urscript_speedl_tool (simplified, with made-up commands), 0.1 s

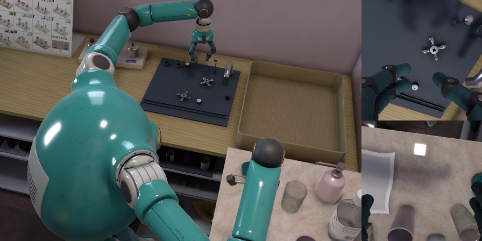R 207 933 556, 0 100 0, 7 0 100, 126, tips 0 -75 146, 12 74 147, -12 74 147. L 100 1025 1328, 0 100 0, 100 0 8, 28, tips 0 23 145, 12 -22 147, -12 -22 147. Base. Camera 1187, 1 73 68, 100 -1 0

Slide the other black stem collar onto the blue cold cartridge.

right: speedl(in_tool([0.000, 0.000, 0.000, 0.00, 0.00, 0.00]), a=5)
right: rq_move(0)
right: set_thumb([0.000, 0.000, 0.000])
right: set_index([0.000, 0.000, 0.000])
right: set_middle([0.000, 0.000, 0.000])
left: speedl(in_tool([-0.144, 0.153, 0.016, 0.00, 0.00, -0.35]), a=5)
left: rq_move(197)
left: set_thumb([0.000, 0.000, 0.000])
left: set_index([0.000, 0.000, 0.000])
left: set_middle([0.000, 0.000, 0.000])
set_base([0.000, 0.000, 0.00])
